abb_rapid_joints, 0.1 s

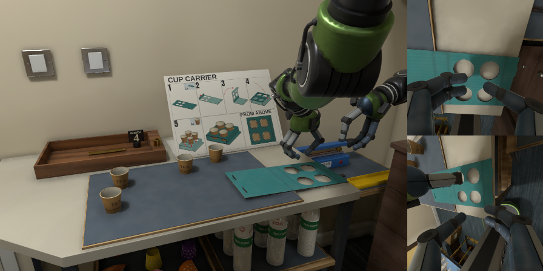R joints 23 1 87 71 -104 82, 456 -193 937, 7 53 -84, -11 -84 -54, 32, tips 0 -25 145, 12 24 147, -12 24 147. L joints -28 25 54 40 -69 99, 536 -96 872, 0 0 -100, -13 -99 0, 25, tips 0 21 129, 12 -20 131, -12 -20 131. Torso joints 776. Base. Camera -83 502 1257, 85 -38 -36, -41 -91 -2
T_ROB_R: MoveAbsJ [23.0,0.6,86.6,71.1,-104.1,82.2], vmax, fine, tool0;
T_ROB_R: g_MoveTo 32.1;
T_ROB_R: Set_thumb [0.0,-24.8,145.5];
T_ROB_R: Set_index [11.5,24.4,146.9];
T_ROB_R: Set_middle [-11.5,24.4,146.9];
T_ROB_L: MoveAbsJ [-28.0,25.3,54.4,40.2,-68.8,99.3], vmax, fine, tool0;
T_ROB_L: g_MoveTo 24.6;
T_ROB_L: Set_thumb [0.0,21.4,129.1];
T_ROB_L: Set_index [11.5,-20.3,130.7];
T_ROB_L: Set_middle [-11.5,-20.3,130.7];
Set_torso [775.7];
Set_base [0.0,0.0,0.0];

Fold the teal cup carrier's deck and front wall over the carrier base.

T_ROB_R: MoveAbsJ [23.0,0.7,86.5,71.1,-104.1,82.2], vmax, fine, tool0;
T_ROB_R: g_MoveTo 32.0;
T_ROB_R: Set_thumb [0.0,-24.7,145.8];
T_ROB_R: Set_index [11.5,24.3,146.9];
T_ROB_R: Set_middle [-11.5,24.3,146.9];
T_ROB_L: MoveAbsJ [-28.1,26.0,52.0,40.2,-67.5,98.6], vmax, fine, tool0;
T_ROB_L: g_MoveTo 24.7;
T_ROB_L: Set_thumb [0.0,21.6,129.2];
T_ROB_L: Set_index [11.5,-20.6,130.8];
T_ROB_L: Set_middle [-11.5,-20.6,130.8];
Set_base [0.1,-0.1,0.0];
